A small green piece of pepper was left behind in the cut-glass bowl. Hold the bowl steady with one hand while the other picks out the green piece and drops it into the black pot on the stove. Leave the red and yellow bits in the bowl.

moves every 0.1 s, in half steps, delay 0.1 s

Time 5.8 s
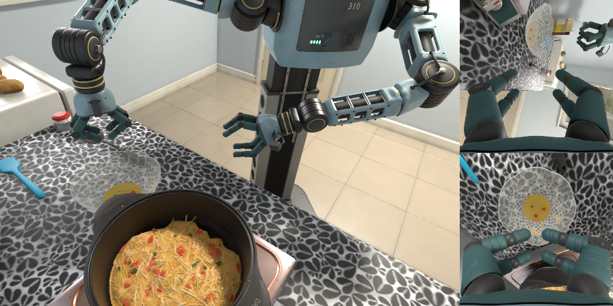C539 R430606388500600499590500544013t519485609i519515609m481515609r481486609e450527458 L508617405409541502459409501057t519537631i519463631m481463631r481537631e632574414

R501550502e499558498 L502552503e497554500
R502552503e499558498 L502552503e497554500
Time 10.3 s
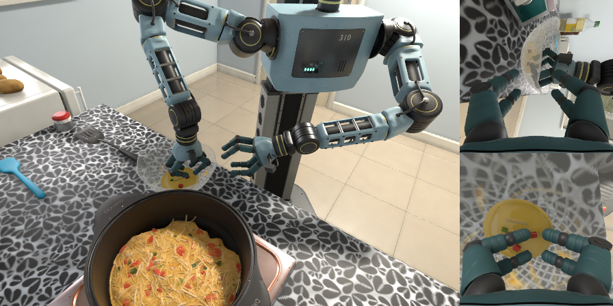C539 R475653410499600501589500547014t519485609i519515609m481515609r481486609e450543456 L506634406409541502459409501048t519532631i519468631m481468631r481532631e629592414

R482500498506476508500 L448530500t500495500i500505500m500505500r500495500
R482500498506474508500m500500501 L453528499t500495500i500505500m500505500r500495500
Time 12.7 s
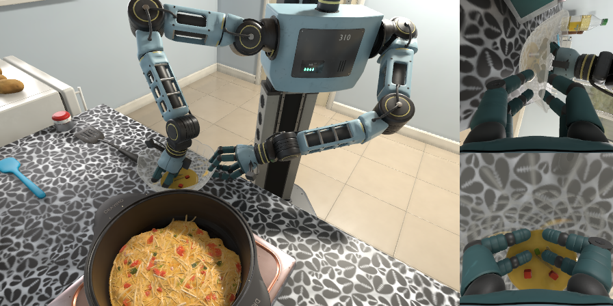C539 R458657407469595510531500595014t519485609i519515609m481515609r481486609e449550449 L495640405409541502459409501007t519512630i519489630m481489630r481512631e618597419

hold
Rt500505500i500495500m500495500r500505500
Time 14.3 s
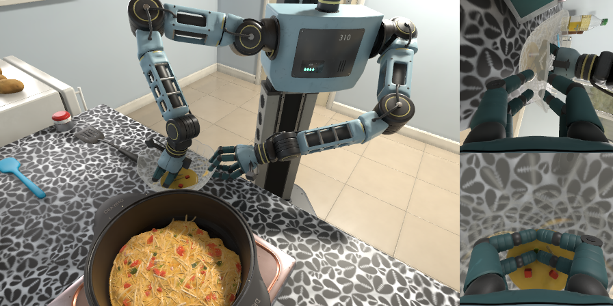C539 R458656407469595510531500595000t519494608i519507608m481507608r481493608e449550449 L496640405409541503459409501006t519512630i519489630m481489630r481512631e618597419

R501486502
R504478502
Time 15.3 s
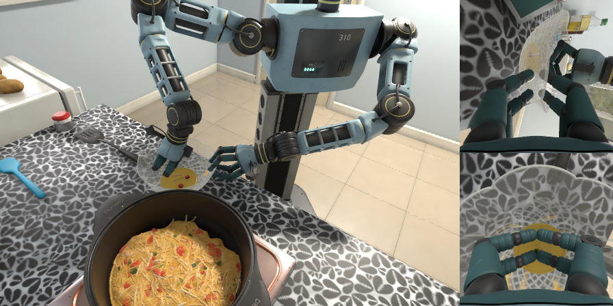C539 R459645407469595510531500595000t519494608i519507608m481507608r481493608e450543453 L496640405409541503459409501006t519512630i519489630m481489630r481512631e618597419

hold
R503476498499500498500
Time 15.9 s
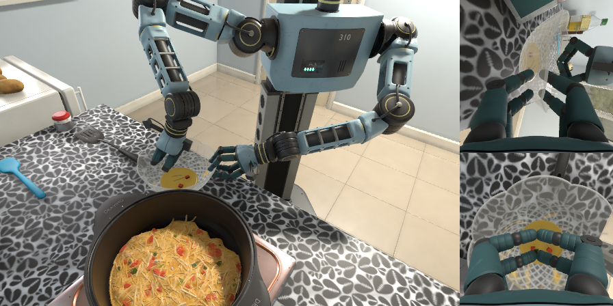C539 R460634403472596509531500595000t519494608i519507608m481507608r481493608e451539457 L496640405409541502459409501006t519512630i519489630m481489630r481512631e618597419

R521408426498500490500
R526414416498500490500
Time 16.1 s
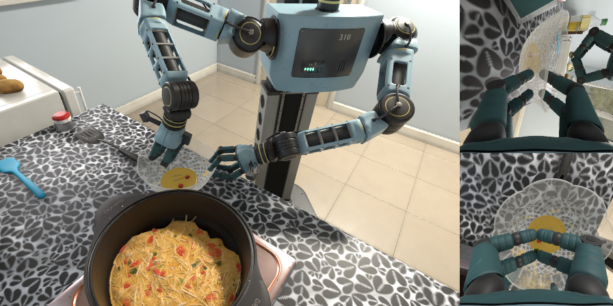C539 R462626397474596508531500595000t519494608i519507608m481507608r481493608e451540457 L496640405409541502459409501006t519512630i519489630m481489630r481512631e618597419

R527418410496500488500
R528420407496500488500
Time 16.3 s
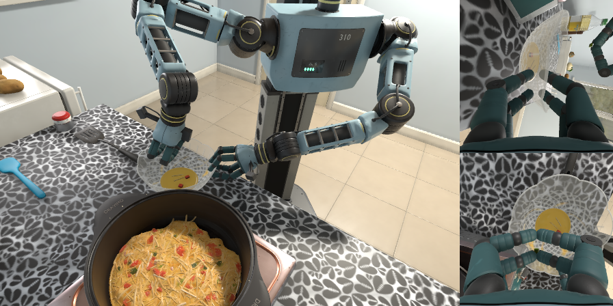C539 R464619390478597507531500595000t519494608i519507608m481507608r481493608e450544454 L496640405409541503459409501006t519512630i519489630m481489630r481512631e618597419

R528424404495500489500
R531434398495500489500
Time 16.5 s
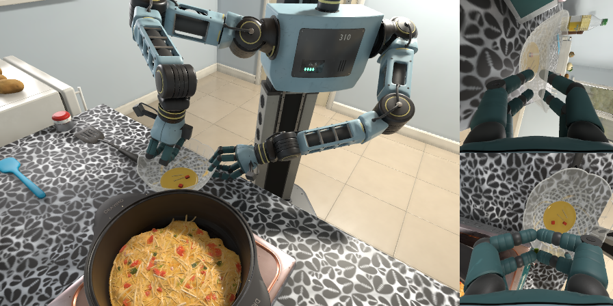C539 R466612381481598506531500595000t519494608i519507608m481507608r481493608e449550449 L496640405409541502459409501006t519512630i519489630m481489630r481512631e618597419

R532448392494500487500
R531468388495500486500e541630381
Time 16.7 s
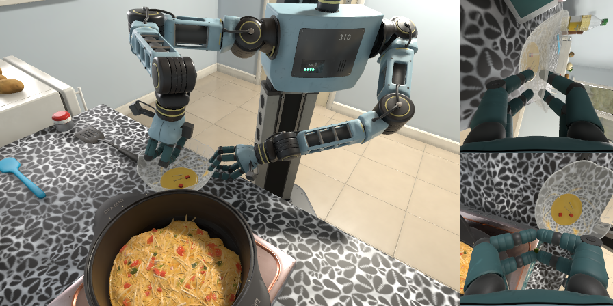C539 R469607372485599504530500595000t519494608i519507608m481507608r481493608e450562440 L496640405409541502459409501006t519512630i519489630m481489630r481512631e618597419

R534484385496500488500e557590379
R537494383496500488500e563542385
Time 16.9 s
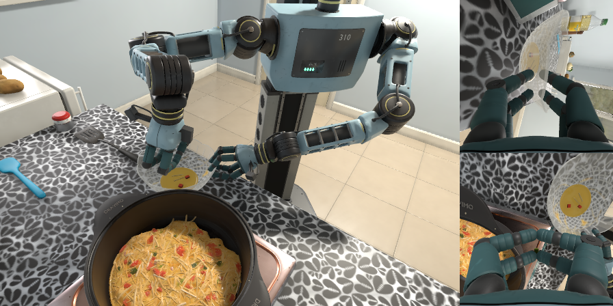C539 R471605362490599504531499595000t519494608i519507608m481507608r481493608e454572430 L495640405409541502459409501006t519512630i519489630m481489630r481512631e618597419

R539500382495500489500e564508393
R537512386495500489500e563494409
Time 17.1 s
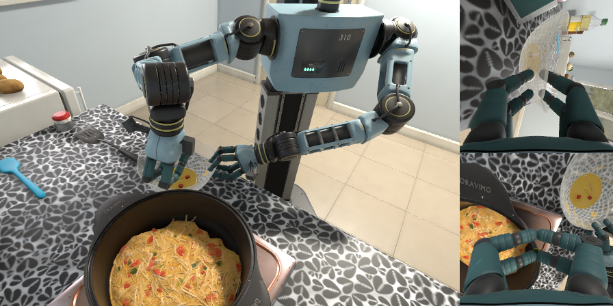C539 R474605351494600503531499595000t519494608i519507608m481507608r481493608e460573420 L496640405409541503459409501006t519512630i519489630m481489630r481512631e618597419

R533528394494500492500
R527548410494500495500
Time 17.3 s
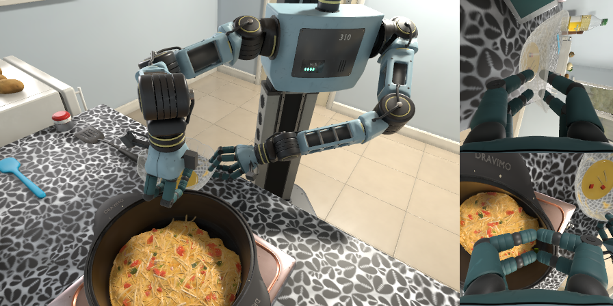C539 R477607342498600503530498595000t519494608i519507608m481507608r481493608e465573413 L496640405409541502459409501006t519512630i519489630m481489630r481512631e618597419

R523562428495500496500 Li500511496r500488495
R518560448
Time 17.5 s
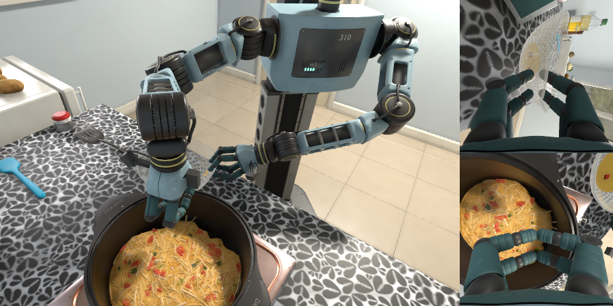C539 R479612334500600502530499595000t519494608i519507608m481507608r481493608e471574408 L496640405409541503459409501006t519512630i519489630m481489630r481511631e618597419

R513548466496500498500
R509528481
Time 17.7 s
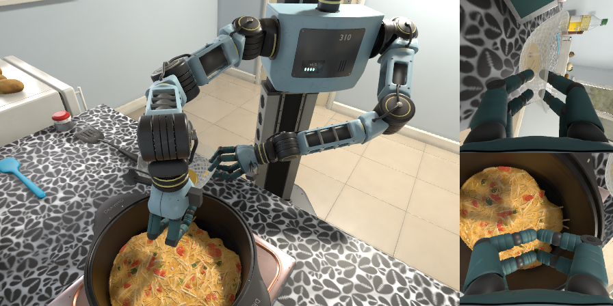C539 R481617331500600501530499595000t519494608i519507608m481507608r481493608e474575406 L496640405409541503459409501006t519512630i519489630m481489630r481511631e618597419

hold
hold
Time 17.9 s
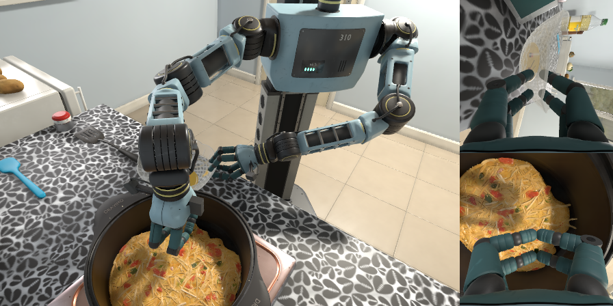C539 R481618329501600500530499595000t519494608i519507608m481507608r481493608e474575405 L496640405409541503459409501006t519512630i519489630m481489630r481511631e618597419

hold
hold
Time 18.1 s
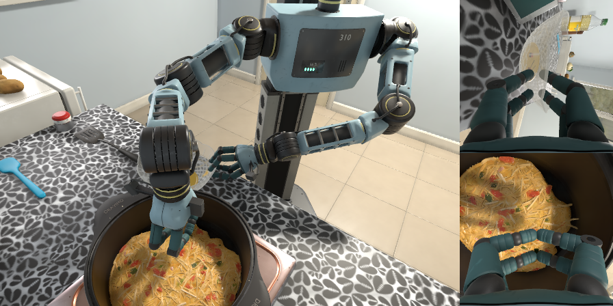C539 R481618329501600500530500595000t519494608i519507608m481507608r481493608e474575405 L496640405409541503459409501006t519512630i519489630m481489630r481511631e618597419

Rt500500499i500500499m500499499r500501499
Rt500496500i500503500m500503500r500497500
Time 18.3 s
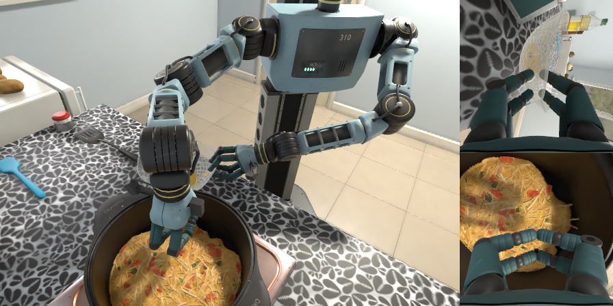C539 R481618329501600500530500595000t519494608i519507608m481507608r481493608e474575405 L496640405409541503459409501006t519512630i519489630m481489630r481511631e618597419

Rt500492501i500507501m500507501r500493501
Rt500491501i500508501m500508501r500492501
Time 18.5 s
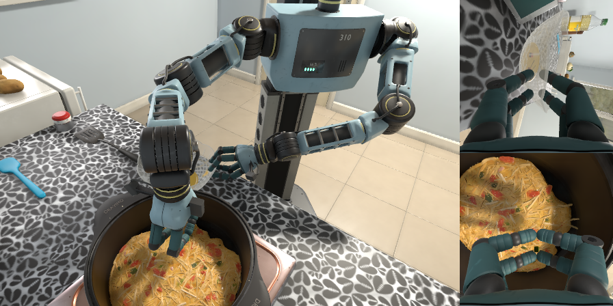C539 R481619329501600500530500595004t519490608i519510609m481510608r481490608e474575405 L496640405409541503459409501006t519512630i519489630m481489630r481511631e618597419

hold
hold
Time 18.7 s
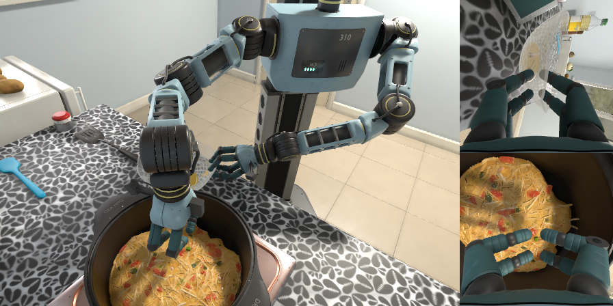C539 R481619329501600500530500595014t519485609i519515609m481514609r481486609e474575405 L496640405409541503459409501006t519512630i519489630m481489630r481511631e618597419

hold
hold
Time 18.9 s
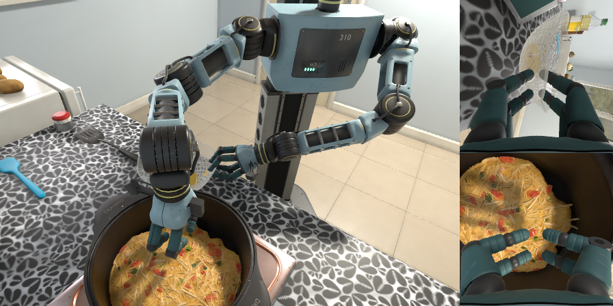C539 R481619329501600500530500595016t519484609i519516609m481516609r481485609e474575405 L496640405409541503459409501006t519512630i519489630m481489630r481511631e618597419

hold
hold
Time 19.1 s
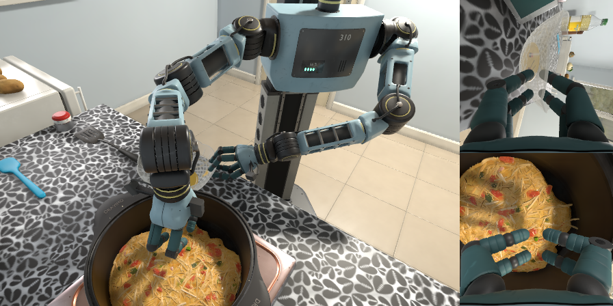C539 R481619329501600500530500595016t519484609i519516609m481516609r481484609e474575405 L496640405409541503459409501006t519512630i519489630m481489630r481511631e618597419

R499480516500502500500t500490501i500510501m500511501r500489501 Lt500497499i500506498m500506498r500494498
R498458528500506500500t500490502 Lt500501500i500499500m500499500r500499500
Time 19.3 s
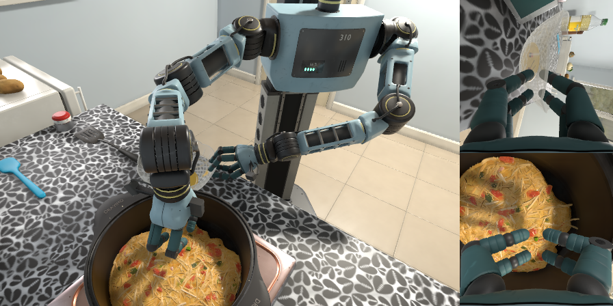C539 R481618330501600500531500595020t519482609i519518610m481518610r481482610e474575405 L496640405409541503459409501007t519512631i519489630m481489630r481512631e618597419

R493432546500510500500i500509501m500509501r500491501 Lt500502500i500498500m500498500r500502500
R491420563500512500500 Lt500503500i500496500m500496500r500503500
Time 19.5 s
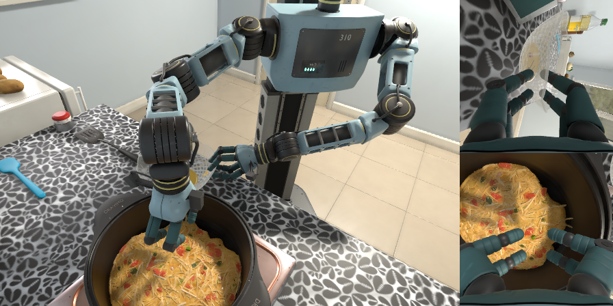C539 R480613333501600500533500594034t519475611i519524610m481525610r481475610e471574408 L495640405409541503459409501010t519514631i519488631m481487631r481514632e618597419

R487426585500520500500t500499500 Lt500509500i500489500m500489500r500510499
R484442606501526502500 Lt500524499i500476500m500476500r500524499
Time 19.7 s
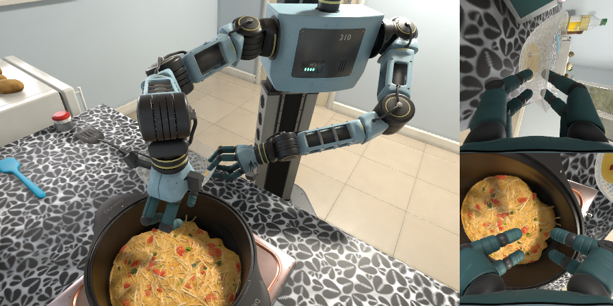C539 R479606339500600499538501593036t519474611i519526610m481526610r481474610e466572412 L496640405409540503460408501017t519517631i519484631m481484631r481517631e618597419

R480462621503534500500 Lt500523499i500478500m500478500r500524499
R478478628502536499500 L502496503t500514500m500485500r500515500
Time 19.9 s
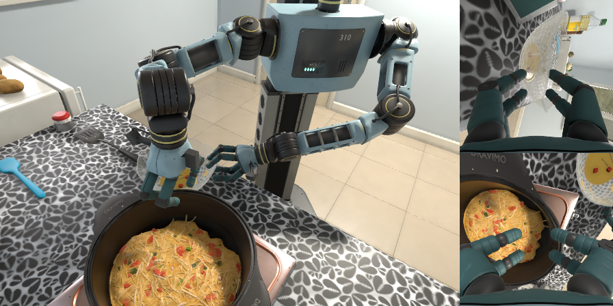C539 R477602349499600499546501589036t519474611i519526610m481526610r481474610e459571420 L496640405408540503460408501049t519534631i519469631m481469631r481532631e618598419

R477490631502538499500 L517488503t500504500i500493500
R479500630503536498500 L533480501
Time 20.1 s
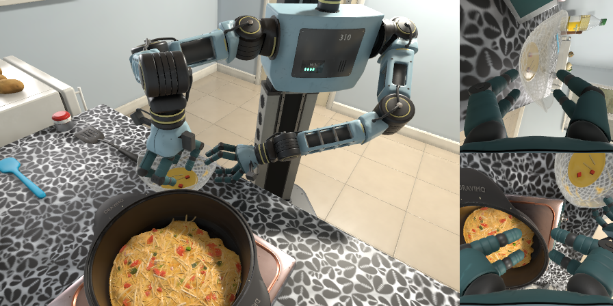C539 R475601360499600498556502583036t519474611i519526611m481526610r481474610e453567431 L496640405408540503460408501059t519539631i519463631m481463631r481538631e619597418

R483522625504536499500 L550470501
R485542618503536498500 L556462502
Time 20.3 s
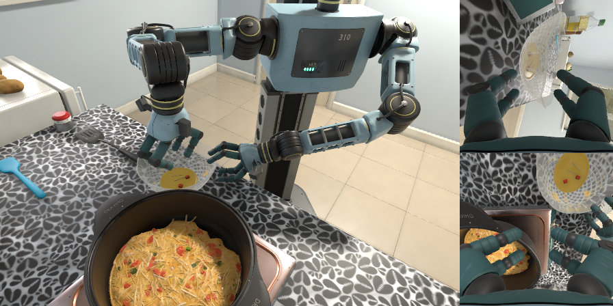C539 R473603371499600499564502576036t519474611i519526611m481526610r481474610e449559443 L500638405408540502460408501059t519539631i519463631m481463631r481538631e623594416

R483562612503534498500 L563450502e567472480
R484570609502534499500 L569440500e578482489
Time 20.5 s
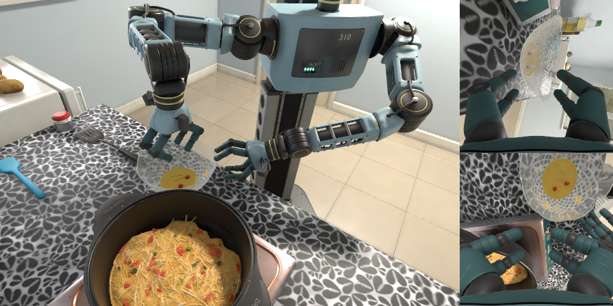C539 R472608381499600499572501569036t519474611i519526611m481526610r481474610e449550454 L505634405408540502460408501060t519539631i519463631m481463631r481538631e629591413

R483574608502532499500e516440592 L574434501
R485576604502532499500e518454578 L576432503
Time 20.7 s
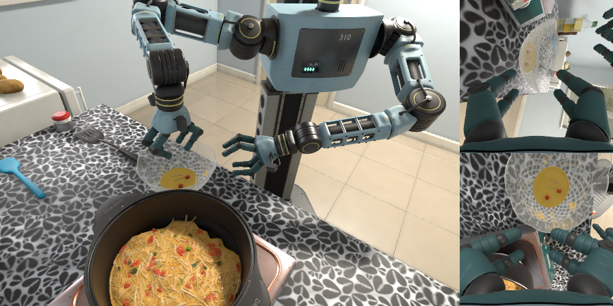C539 R470614390499600500579501562036t519474611i519526611m481526610r481474610e450544462 L511629404408540502460408501060t519539631i519463631m481463631r481538631e636589413

R487586590502530499500 L561444503
R489598574502526499500 L544456503
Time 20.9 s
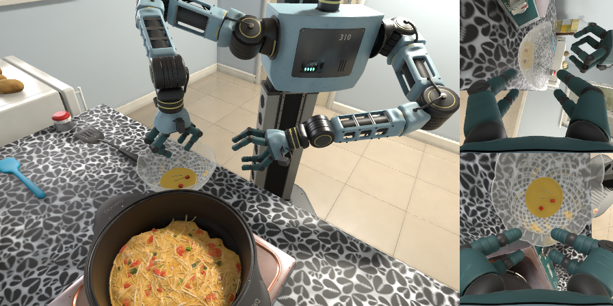C539 R469622398500600500584501554036t519474611i519526611m481526610r481474610e452541468 L518623404408540502460408501060t519539631i519463631m481463631r481538631e643587413

R491612550500520500500 L524476503
R493616532500516500500
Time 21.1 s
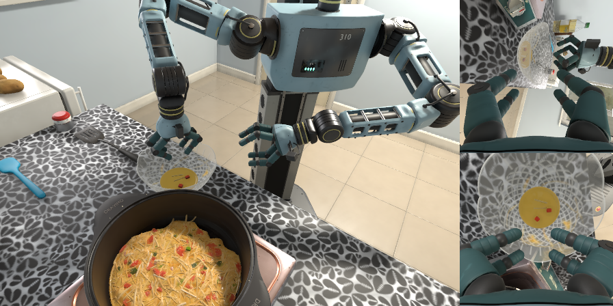C539 R468631403500600500588500548036t519474611i519526611m481526610r481474610e452540468 L520621404408540502460408501060t519539631i519463631m481463631r481538631e646585412

R495608518500512500500 L504496502
R494592509
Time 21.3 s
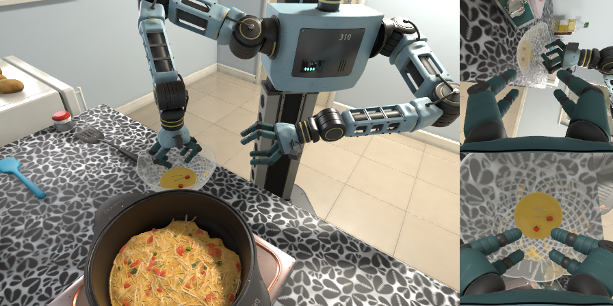C539 R467642405500600500590500544036t519474611i519526611m481526610r481474610e451542465 L520620404408540502460408501060t519539631i519463631m481463631r481538631e646585412

R493570505
R493552500498502501500
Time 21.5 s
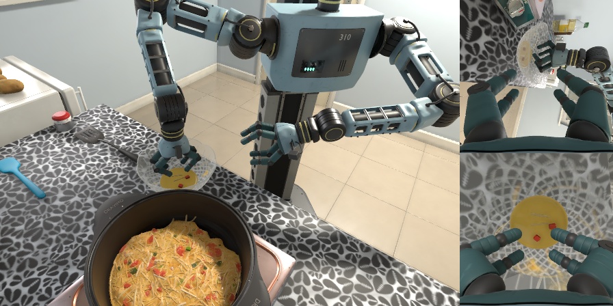C539 R467649405500600500590500543036t519474611i519526611m481526610r481474610e450545461 L520620404408540502460408501060t519539631i519463631m481463631r481538631e646585413

R496530501
hold
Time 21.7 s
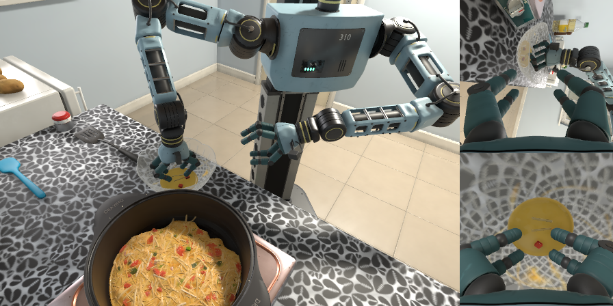C539 R466653405500600500590500543036t519474611i519526611m481526610r481474610e449546459 L521620404408540502460408501060t519539631i519463631m481463631r481538631e646585413

hold
hold
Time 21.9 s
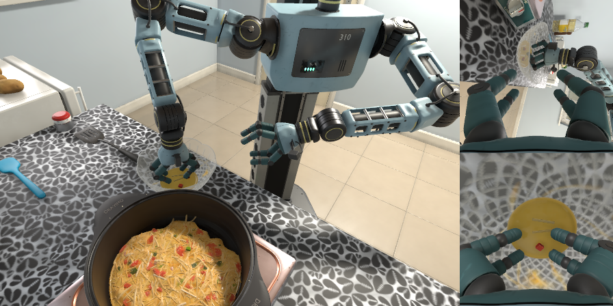C539 R466653405500600500590500543036t519474611i519526611m481526610r481474610e449547459 L521620404408540502460408501060t519539631i519463631m481463631r481538631e646585413

R488498496
R475498488
